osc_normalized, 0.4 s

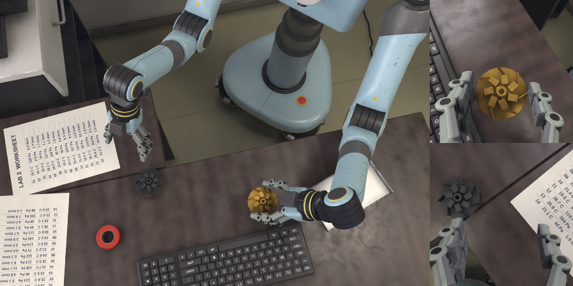R 713 -183 75, 40 8 -91, 20 -98 0, 88. L 646 188 89, 18 -61 -77, -96 -28 0, 70. Camera 822 161 1038, -24 -16 -96, -53 85 0

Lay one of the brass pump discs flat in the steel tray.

[0.118, 0.383, -0.048, -0.006, -0.010, 0.000, -0.69, -0.350, 0.466, -0.037, 0.001, -0.009, -0.027, -0.26]
